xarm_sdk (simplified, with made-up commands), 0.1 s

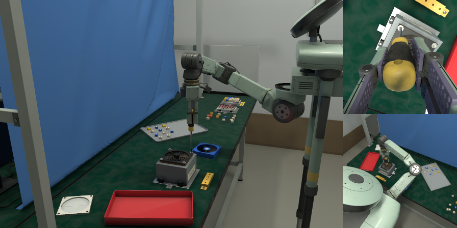R 617 219 265, 0 0 -100, -44 90 0, 30. Base. Camera 257 1463 712, 32 -89 -31, -94 -33 -2
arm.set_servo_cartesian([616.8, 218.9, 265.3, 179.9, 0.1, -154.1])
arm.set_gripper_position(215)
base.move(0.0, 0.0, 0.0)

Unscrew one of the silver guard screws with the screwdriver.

arm.set_servo_cartesian([617.8, 219.4, 263.3, 179.9, 0.1, -125.1])
arm.set_gripper_position(151)
base.move(0.2, -0.1, 0.0)
